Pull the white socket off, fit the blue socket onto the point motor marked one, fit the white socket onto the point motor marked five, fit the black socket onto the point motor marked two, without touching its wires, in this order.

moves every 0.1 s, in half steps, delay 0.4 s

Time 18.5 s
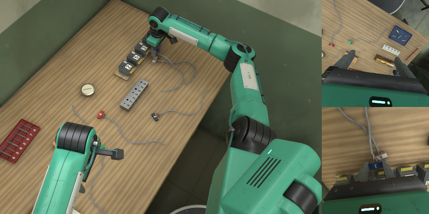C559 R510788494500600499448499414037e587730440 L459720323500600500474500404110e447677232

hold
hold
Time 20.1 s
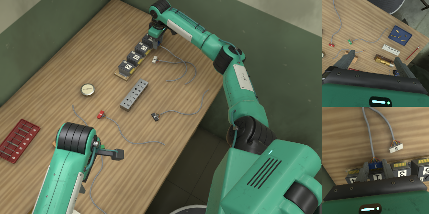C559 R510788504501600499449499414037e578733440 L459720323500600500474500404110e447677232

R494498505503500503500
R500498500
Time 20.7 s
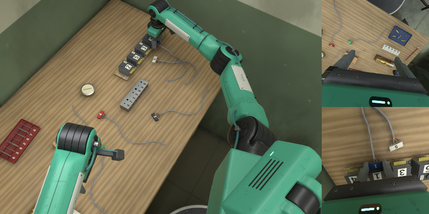C559 R509788504501600498449499414037e575733439 L459720323500600500474500404110e447677232

R504496495499500498515
hold
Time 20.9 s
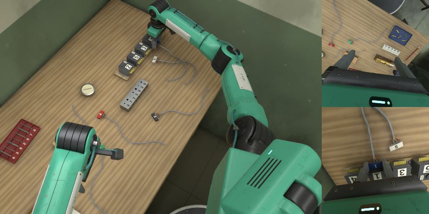C559 R509788504501600498449499414037e576733440 L459720323500600500474500404110e447677232

R506496495500500500500
hold
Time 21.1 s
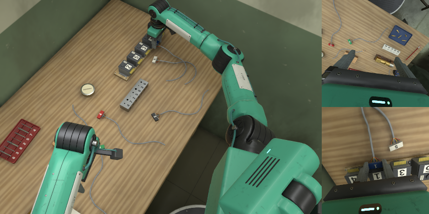C559 R509788504501600499449499414037e577732440 L459720323500600500474500404110e447677232

R503496497
R501480496
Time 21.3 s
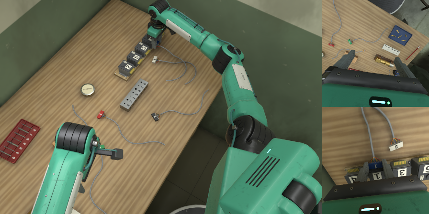C559 R509788504501600499449499414039e577733440 L459720323500600500474500404110e447677232

R500464492
R501464475497492495500
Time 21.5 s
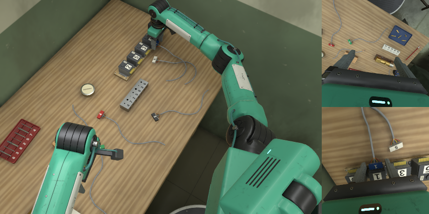C559 R510788504501600499449500414052e577732440 L459720323500600500474500404110e447677232

R500474456495484488500
R498488437493476481500
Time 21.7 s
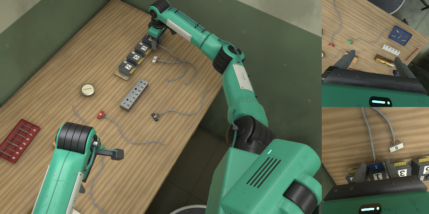C559 R510788504501600499449499414052e577732440 L459720323500600500474500404110e447677232

R495500425492472479500
R496504436492476483500
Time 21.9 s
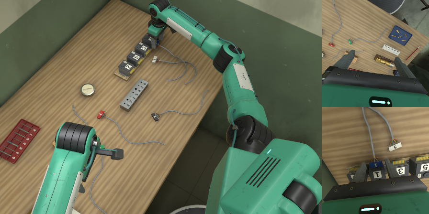C559 R510784503501600498449499414052e578731440 L459720323500600500474500404110e447677232

R499502456495484490500
R501500477497492495500
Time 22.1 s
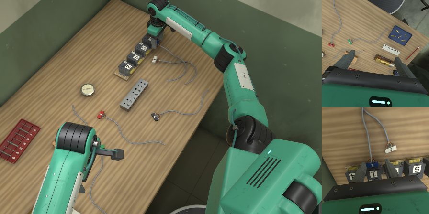C559 R510781499506600497454500411052e578730440 L459720323500600500474500404110e447677232

R503498490
hold
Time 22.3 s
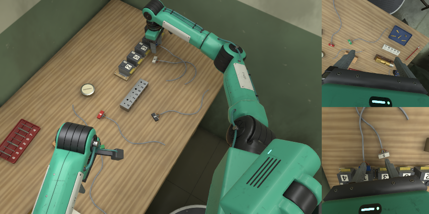C559 R509781492514599495463501407052e578731440 L459720323500600500474500404110e447677232

hold
R503512497
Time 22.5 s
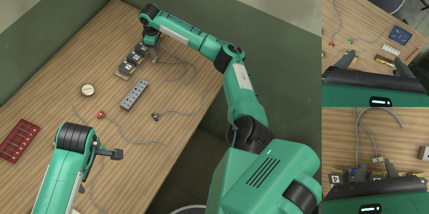C559 R509782487519598494469500405052e578731440 L459720323500600500474500404110e447677232

R503528497499500498500
R502538499
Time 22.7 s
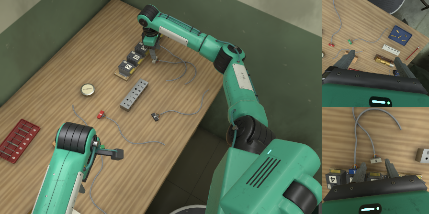C559 R509782486520598494471500404052e578732440 L459720323500600500474500404110e447677232

R501538498
R501538496
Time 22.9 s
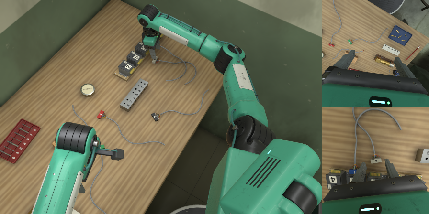C559 R509782486520598494471500404052e578732440 L459720323500600500474500404110e447677232

R502532499
R502518499
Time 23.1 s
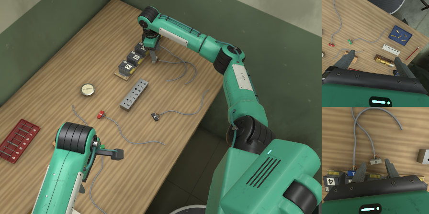C559 R509785486520598494471500404052e577733440 L459720323500600500474500404110e447677232

hold
hold
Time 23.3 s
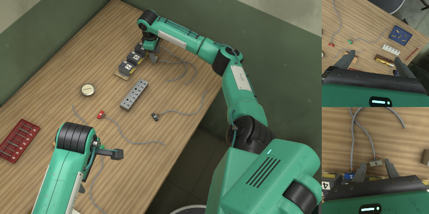C559 R509790486521598493471500404052e577735439 L459720323500600500474500404110e447677232

hold
R503496497502500501460
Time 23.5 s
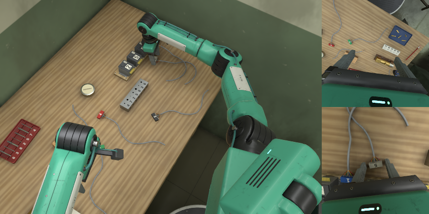C559 R509794486521598493471500404052e576736439 L459720323500600500474500404110e447677232

R503496497502500501460
R501496496500500500460
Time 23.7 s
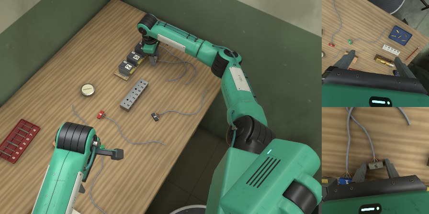C559 R509795486521598493471500404052e576737438 L459720323500600500474500404110e447677232

R501498498499500502490
R499484498501504504490
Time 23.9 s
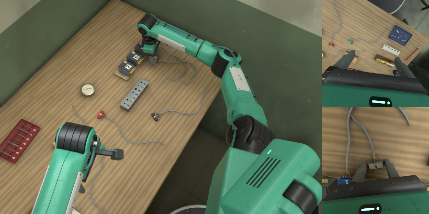C559 R509795486521598494471500404052e576737438 L459720323500600500474500404110e447677232

R497460495503512509490
R485454479508520517500
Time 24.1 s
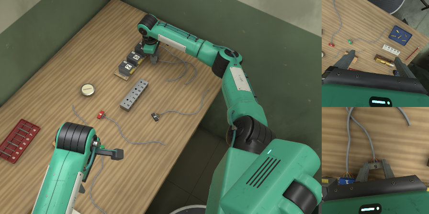C559 R509795486521598494471500404037e577736438 L459720323500600500474500404110e447677232

R465470450510526522500e532488503
R454486436509526519500e521498500
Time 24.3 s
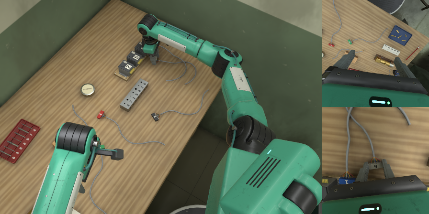C559 R509795486520598494471500404037e577736438 L459720323500600500474500404110e447677232

R456494443506520514500
R465498464503512509500
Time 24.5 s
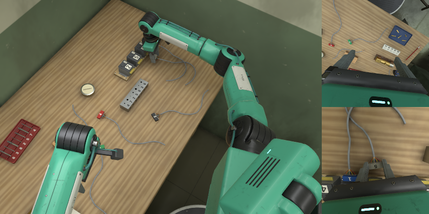C559 R508790485515599495465500406037e579735439 L459720323500600500474500404110e447677232

R472500490
R483498501499502502500
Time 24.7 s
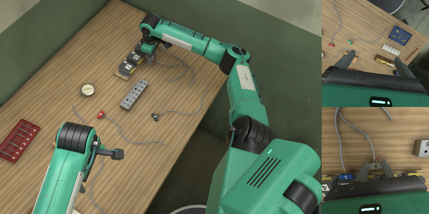C559 R503788479507600498456501410037e583733439 L459720323500600500474500404110e447677232

R494498500
hold
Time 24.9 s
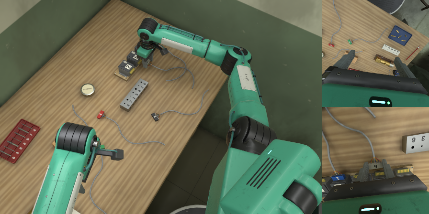C559 R498788474502600500450501414037e585733439 L459720323500600500474500404110e447677232

hold
hold
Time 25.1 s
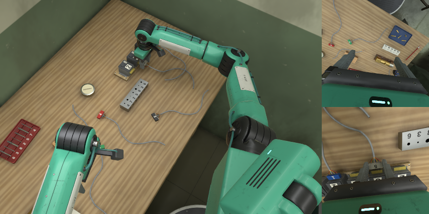C559 R495788474501600500449500414037e583735439 L459720323500600500474500404110e447677232

hold
R500496500500498500500
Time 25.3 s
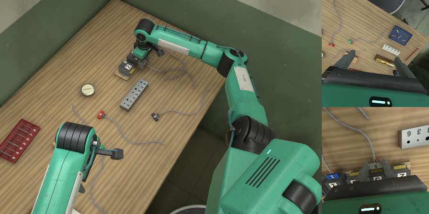C559 R495788474501600500448500414037e582736439 L459720323500600500474500404110e447677232

R498494501499496498500
R495496503
R495498503
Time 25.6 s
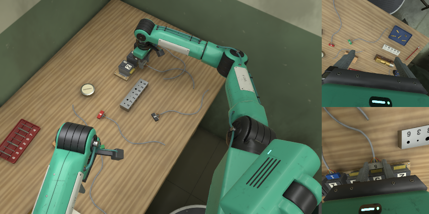C559 R495788474501600500448500414037e582736439 L459720323500600500474500404110e447677232

R495496503
R493496504501500502500
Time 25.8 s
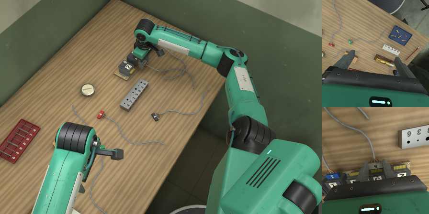C559 R495788474501600500449500414037e581736439 L459720323500600500474500404110e447677232

R488496507
R485496510503502505500
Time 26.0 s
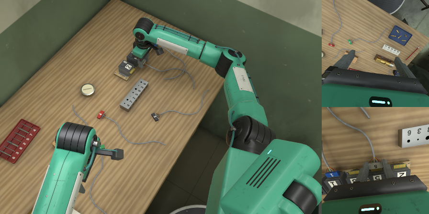C559 R494788475502600499450500413037e580736438 L459720323500600500474500404110e447677232

R482498511505502506500
R485498510
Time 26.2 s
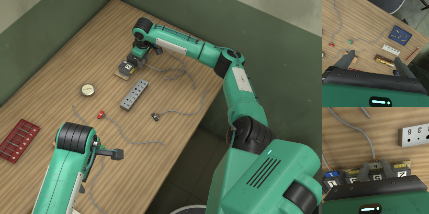C559 R494788475502600499450500413037e579737438 L459720323500600500474500404110e447677232

R485498508505500506500
R487498509
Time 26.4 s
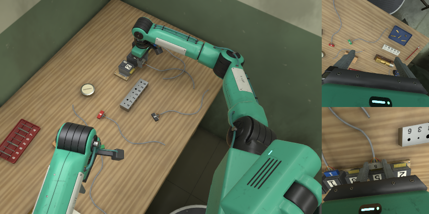C559 R493788475503600499450500413037e578737438 L459720323500600500474500404110e447677232

R493496504503500503500
R499496502501500502500
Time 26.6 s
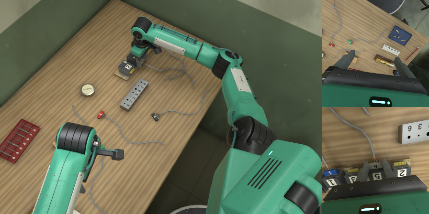C559 R492788476502600499450500413038e576738438 L459720323500600500474500404110e447677232

R503496497502500501500
R506496495
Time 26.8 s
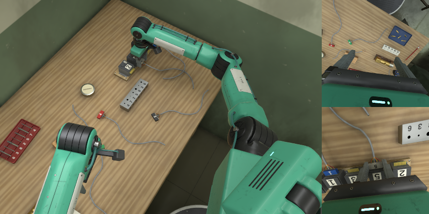C559 R492788476502600499450500414037e576738438 L460720323500600500473500404110e447678232

R506496495
R506496495500500500500
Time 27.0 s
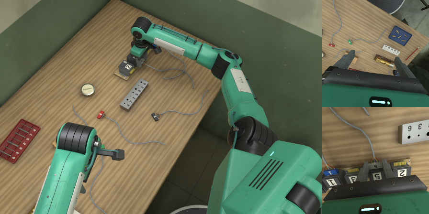C559 R492788476503600499450500414037e576738438 L459720323500600500474500404110e447678232

hold
hold
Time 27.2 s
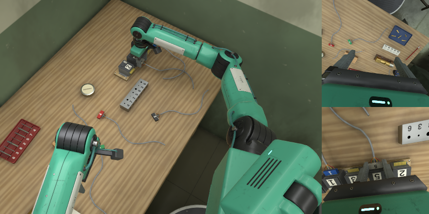C559 R492788476503600499450500414037e576738438 L459720323500600500474500404110e447678232

R503496497500500500500
hold
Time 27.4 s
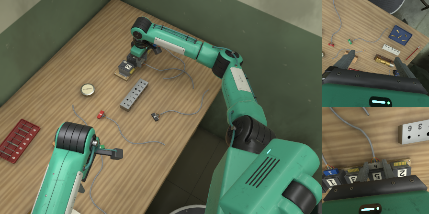C559 R492788476502600499450501414037e577737438 L459720323500600500474500404110e447677232

hold
hold
R505496497500500500515
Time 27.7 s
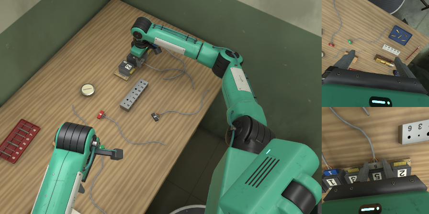C559 R492788476502600499450500414037e578737438 L459720323500600500474500404110e447677232

hold
hold
hold
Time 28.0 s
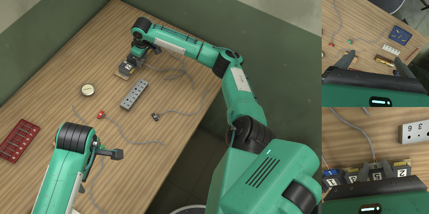C559 R492788476502600499450500414037e578737438 L459720323500600500474500404110e447677232

R501488496
R504466495
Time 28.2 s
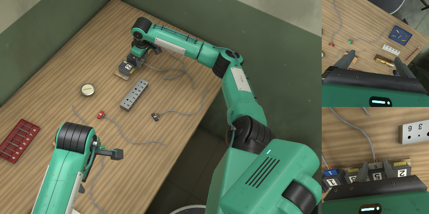C559 R493788476502600499450500414051e578737438 L459720323500600500474500404110e447677232

R506448487500496500500
R512448468500488500500
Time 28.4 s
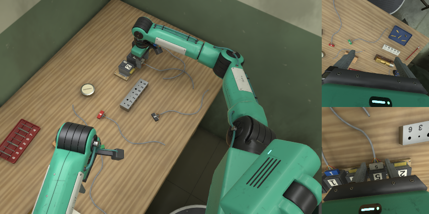C559 R493788476502600499450500414052e578737438 L459720323500600500474500404110e447677232

R515462442500476500500
R522480411500462500500
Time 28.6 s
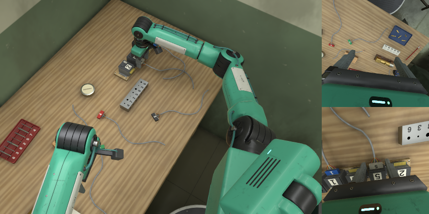C559 R493786476502600499450500414052e578737438 L459720323500600500474500404110e447677232

R527492389500454500500
R527498381500450500500
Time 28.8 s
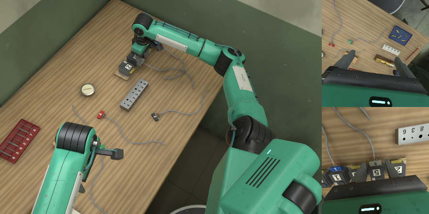C559 R494780474502600499452500412052e579735439 L459720323500600500474500404110e447677232

R528498377499448502500
R530500378498448501500
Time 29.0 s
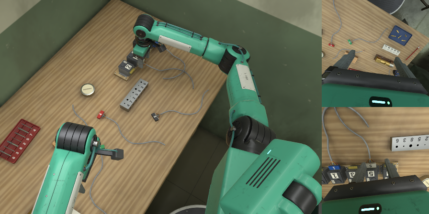C559 R495777467502600500462501408052e583732440 L459720323500600500474500404110e447677232

R530500378498448501500
R530500379498450501500
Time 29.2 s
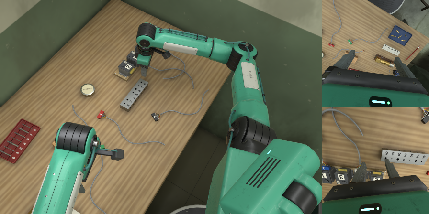C559 R498777454502600501479501402052e589728440 L459720323500600500474500404110e447677232

R527504387498452501500
R523520401498454501500
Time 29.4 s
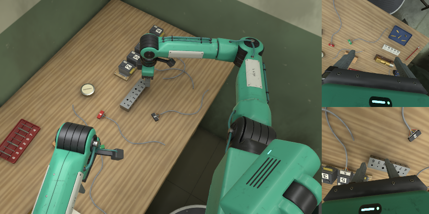C559 R501777441501600501499501400052e593722441 L459720323500600500474500404110e447677232

R518536424500460500500
R511544464500474500500
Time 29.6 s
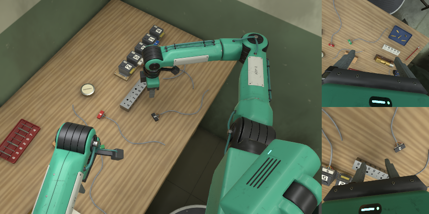C559 R504777428500600501518501402052e596717441 L459720323500600500474500404110e447677232

R503540488498486501500
R503522497
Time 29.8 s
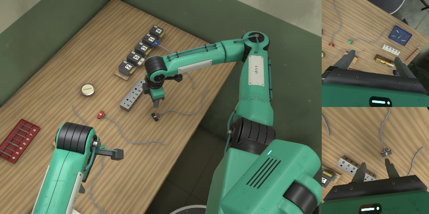C559 R507778416500600501536501407052e597715441 L459720323500600500474500404110e447677232

hold
hold
